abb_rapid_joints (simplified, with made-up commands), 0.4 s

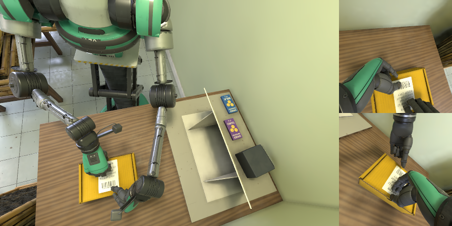R joints 46 9 -56 90 21 -82 39, 497 65 923, -9 -2 -100, 95 31 -9, 11, tips 15 34 124, 21 59 125, 5 60 125, -12 60 122, -27 62 110. L joints 49 12 -15 59 44 -87 48, 603 117 937, -31 -73 -61, -75 -22 63, 5, tips 15 -32 125, 15 -61 125, 7 -43 74, -9 -40 66, -21 -39 60. Torso joints 327. Base. Camera 565 241 1606, -41 10 -91, -3 99 12
T_ROB_R: MoveAbsJ [46.5,8.6,-55.7,89.9,21.3,-82.4,39.4], v10, fine, tool0;
T_ROB_R: g_MoveTo 10.7;
T_ROB_R: Set_thumb [14.9,33.7,124.4];
T_ROB_R: Set_index [21.0,58.8,125.2];
T_ROB_R: Set_middle [4.6,60.1,125.3];
T_ROB_R: Set_ring [-12.4,60.1,121.7];
T_ROB_R: Set_little [-27.2,62.1,109.6];
T_ROB_L: MoveAbsJ [49.0,11.6,-14.7,58.9,44.3,-86.8,48.5], v10, fine, tool0;
T_ROB_L: g_MoveTo 5.4;
T_ROB_L: Set_thumb [14.9,-31.9,124.8];
T_ROB_L: Set_index [15.4,-61.1,125.2];
T_ROB_L: Set_middle [6.5,-43.4,74.1];
T_ROB_L: Set_ring [-9.5,-40.4,66.2];
T_ROB_L: Set_little [-21.0,-38.9,59.6];
Set_torso [327.2];
Set_base [0.0,0.0,0.0];

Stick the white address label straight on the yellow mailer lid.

T_ROB_R: MoveAbsJ [46.8,7.8,-55.9,87.7,21.6,-81.9,38.8], v30, fine, tool0;
T_ROB_R: g_MoveTo 13.5;
T_ROB_R: Set_thumb [14.6,33.6,124.0];
T_ROB_R: Set_index [21.0,64.8,127.2];
T_ROB_R: Set_middle [3.6,60.1,126.3];
T_ROB_R: Set_ring [-12.4,60.9,121.8];
T_ROB_R: Set_little [-27.3,62.0,109.7];
T_ROB_L: MoveAbsJ [56.8,14.5,-12.6,55.2,46.1,-93.0,46.6], v200, fine, tool0;
T_ROB_L: g_MoveTo 5.8;
T_ROB_L: Set_thumb [14.8,-31.7,124.7];
T_ROB_L: Set_index [15.2,-61.8,125.1];
T_ROB_L: Set_middle [6.4,-43.6,73.7];
T_ROB_L: Set_ring [-9.5,-40.4,66.4];
T_ROB_L: Set_little [-20.7,-38.9,59.3];
